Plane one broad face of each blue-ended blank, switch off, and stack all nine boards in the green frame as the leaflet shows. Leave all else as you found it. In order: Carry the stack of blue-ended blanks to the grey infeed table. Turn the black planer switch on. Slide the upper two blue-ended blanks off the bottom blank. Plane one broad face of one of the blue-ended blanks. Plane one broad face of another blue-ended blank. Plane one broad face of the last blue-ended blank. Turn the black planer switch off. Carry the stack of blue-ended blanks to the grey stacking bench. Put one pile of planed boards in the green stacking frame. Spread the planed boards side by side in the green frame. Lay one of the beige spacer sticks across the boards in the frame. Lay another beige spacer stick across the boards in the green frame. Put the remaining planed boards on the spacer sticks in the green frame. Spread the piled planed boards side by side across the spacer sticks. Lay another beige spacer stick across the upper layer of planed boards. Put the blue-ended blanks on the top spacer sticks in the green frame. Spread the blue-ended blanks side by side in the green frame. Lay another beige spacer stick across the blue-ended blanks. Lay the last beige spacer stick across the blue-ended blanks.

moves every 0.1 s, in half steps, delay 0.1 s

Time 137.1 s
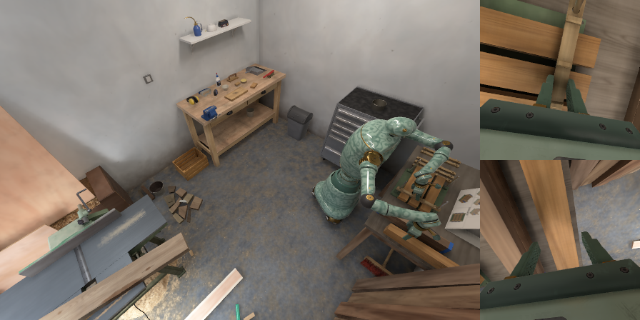C548 R737828364501600500428500431075e674783401 L796838429526593473427501432023e834768491

hold
L500498500
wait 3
L498500502500500500523
hold
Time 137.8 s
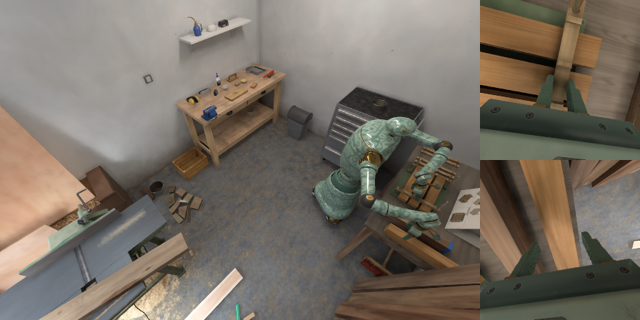C548 R737828364501600500428500431075e674783401 L796838429526593473427501432023e834769491

hold
hold
L500496502
L500482502
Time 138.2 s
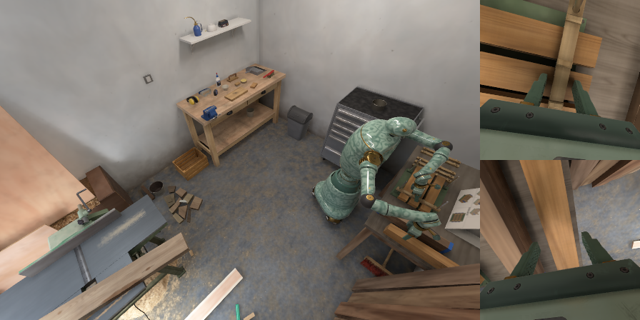C548 R737828364501600500428500431075e674783401 L795838429526593473427501432046e834769491

L500460500
L500428500
L500400502
L505384506
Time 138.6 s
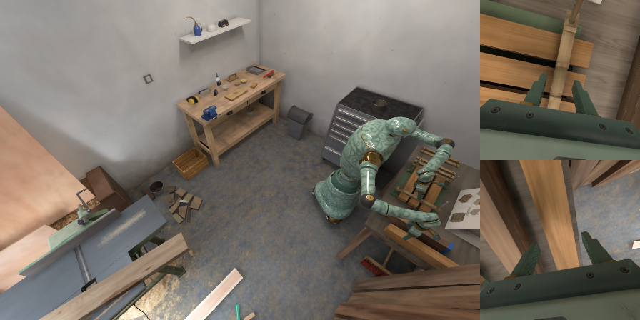C548 R737828364501600500428500431075e674783401 L796825429526593473427501432046e834760493

L511384509
L530404525
L552430546500500500500
L572462566
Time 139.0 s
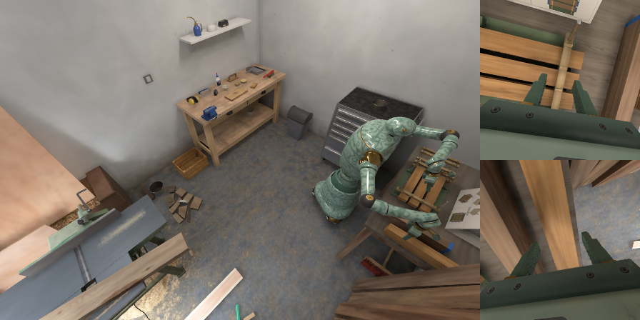C548 R737828364501600500428501431075e674783401 L800806432526593473427500432046e836750498

L585486577
L589500581
L591504580
L589504581
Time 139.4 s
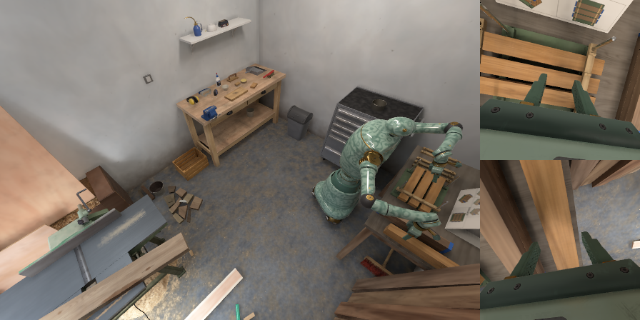C548 R737828364501600500428501431075e674783401 L819803449525593472427500432046e854748519

L591506580
L591506580
L591504580
L591504580
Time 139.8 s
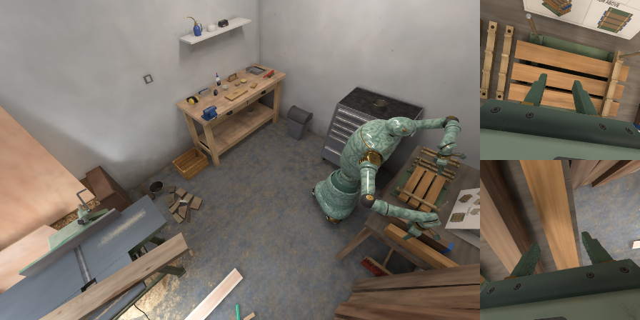C548 R737828364501600500428501431075e674783401 L838803466525593473427500432046e865753542

L589508581
L585526577
L581544573
L567570560
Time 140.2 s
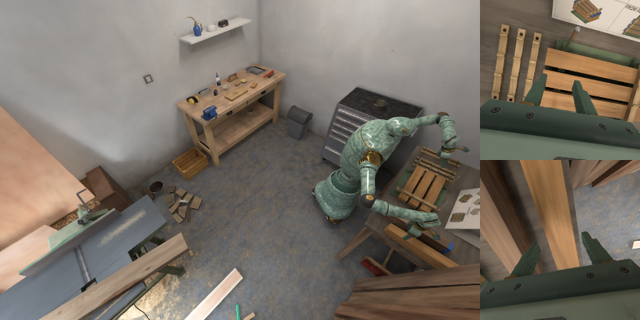C548 R737828364501600500428501431075e674783401 L856808481524593473427499432046e868763565

L552588548
L541602539
L537604533
L528588528
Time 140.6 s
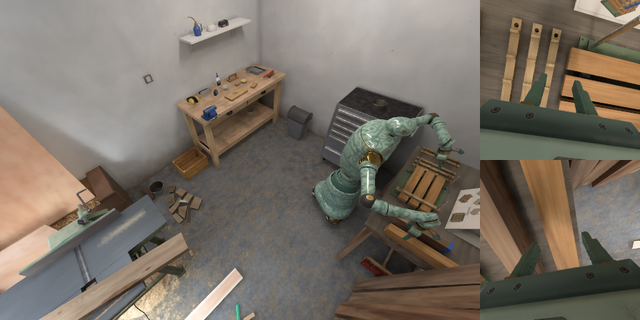C548 R737828364501600500428500431075e674783401 L864826489524593473427500432046e868772574

L520564520
L509534511
hold
L500500500
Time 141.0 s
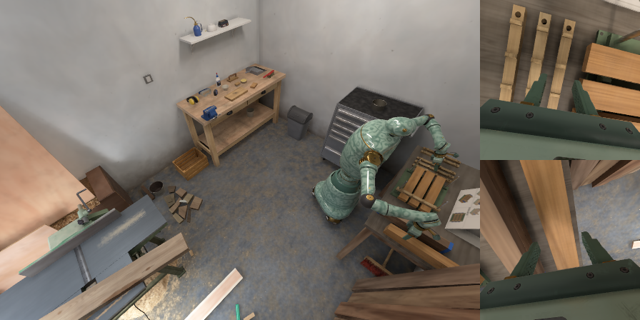C548 R737827364501600500428500431075e674783401 L868837493525593473427500432046e866779580

L500498500
hold
L500512500
L498528500
L498544500
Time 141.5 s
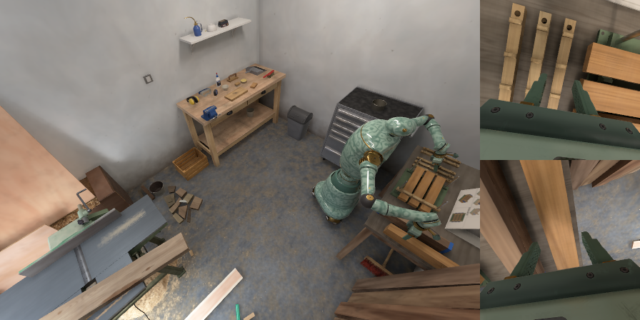C548 R737827364501600500428500431075e674783401 L868840493525593473427500432046e866780579

L500554500
L500550500e501512492
L498538502
L498520502
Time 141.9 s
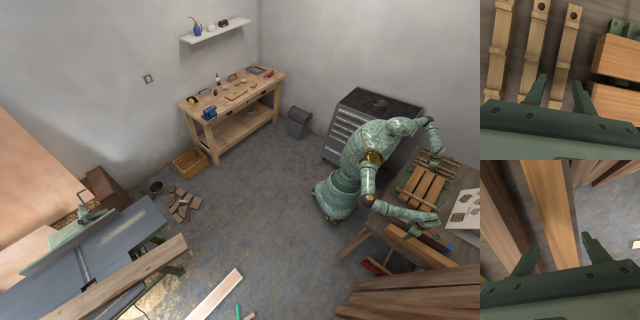C548 R737828364501600500428500431075e674783401 L868849493525593473427500432046e867783578

L498512502
L500506500
hold
hold
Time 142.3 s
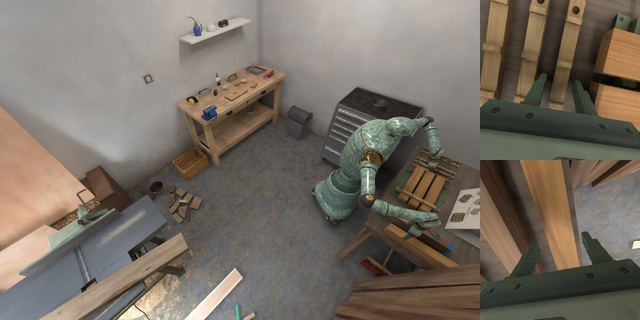C548 R737828364501600500428500431075e674783401 L868852493525593473427500432046e867783578

L500498500500500500460
L500498500500500500460
L500498500500500500475
hold
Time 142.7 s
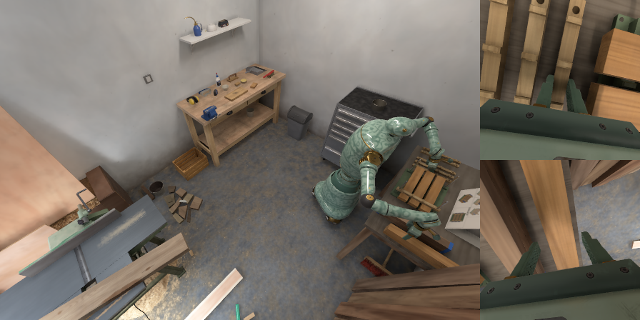C548 R737828364501600500428500431075e674783401 L868852493525593473427500432023e867783578

hold
L498484502
L498466500
L496436498
L492412497
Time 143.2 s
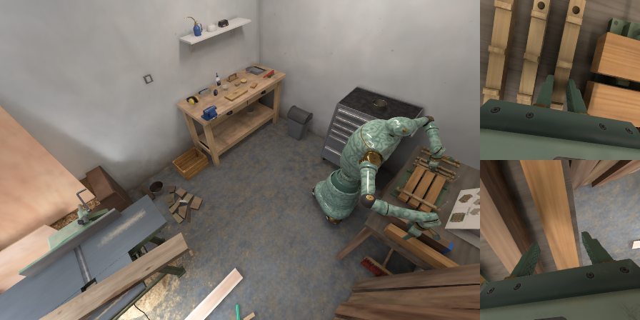C548 R737828364501600500428500431075e674783401 L868845492525593473427500432023e867781578

L486396495
L481394494
L479394492
L479394492
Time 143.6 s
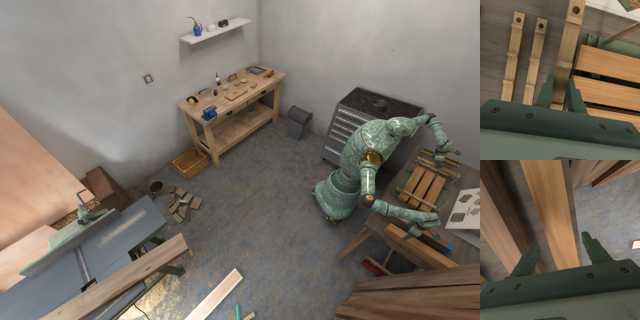C548 R737828364501600500428500431075e674783401 L864824491525593473427500432023e867773577

L472402482e503448470
L461414471e504446455
L446442456e504450433
L435470443e503458413
